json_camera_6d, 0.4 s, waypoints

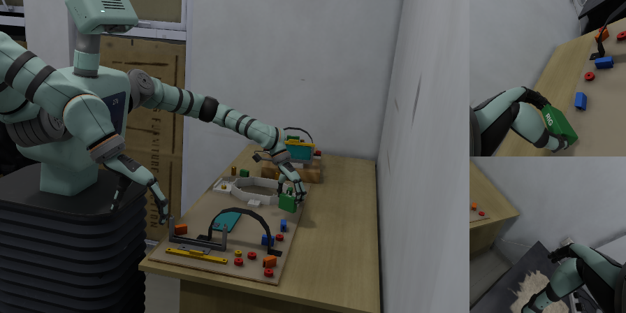R -177 103 888, -6 95 31, 96 14 -23, 81, tips 13 -10 103, 18 89 104, 3 90 105. L 176 133 1560, -6 95 31, -75 -25 62, 55, tips 13 -4 105, 18 -71 105, 3 -72 105. Base. Camera 685, 6 -95 -30
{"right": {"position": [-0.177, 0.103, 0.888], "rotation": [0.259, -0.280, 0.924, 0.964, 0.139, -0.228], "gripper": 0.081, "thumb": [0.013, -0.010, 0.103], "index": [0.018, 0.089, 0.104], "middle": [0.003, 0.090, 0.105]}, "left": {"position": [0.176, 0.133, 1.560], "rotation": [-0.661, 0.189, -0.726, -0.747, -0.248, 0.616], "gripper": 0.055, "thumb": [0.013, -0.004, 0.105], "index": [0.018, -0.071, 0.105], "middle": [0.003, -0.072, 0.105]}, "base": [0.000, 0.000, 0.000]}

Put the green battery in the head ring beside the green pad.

{"right": {"position": [-0.177, 0.103, 0.888], "rotation": [0.259, -0.281, 0.924, 0.964, 0.139, -0.228], "gripper": 0.081, "thumb": [0.013, -0.010, 0.103], "index": [0.018, 0.089, 0.104], "middle": [0.003, 0.090, 0.105]}, "left": {"position": [0.184, 0.115, 1.580], "rotation": [-0.432, 0.249, -0.867, -0.900, -0.189, 0.394], "gripper": 0.040, "thumb": [0.013, -0.017, 0.104], "index": [0.018, -0.063, 0.105], "middle": [0.003, -0.067, 0.104]}, "base": [0.000, 0.000, 0.000]}
